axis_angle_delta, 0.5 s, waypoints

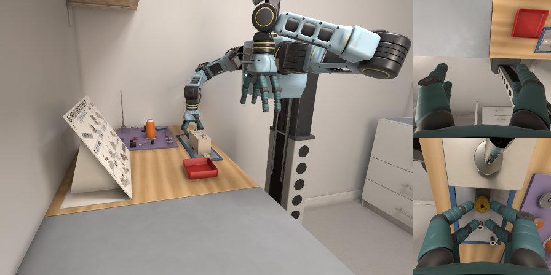R 328 -220 35, 0 0 -100, 100 7 0, 26, tips 19 -22 130, 19 21 130, -19 13 129, -19 -13 128. L 286 360 292, 0 0 -100, 0 -100 0, 112, tips 19 66 131, 19 -66 131, -19 -66 131, -19 66 131. Base. Camera 658 1001 406, -30 -91 -29, -95 31 2

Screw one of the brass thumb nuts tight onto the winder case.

right position: -0.4 0.0 0.0; rotation: -0.01 0.01 -1.00 10.1; gripper: 0.6; thumb: 0.0 0.5 -0.1; index: 0.0 -0.8 -0.1; middle: 0.0 -0.3 0.0; ring: 0.0 0.4 0.0
left position: 0.0 0.0 0.0; rotation: 0.13 -0.99 -0.10 0.1
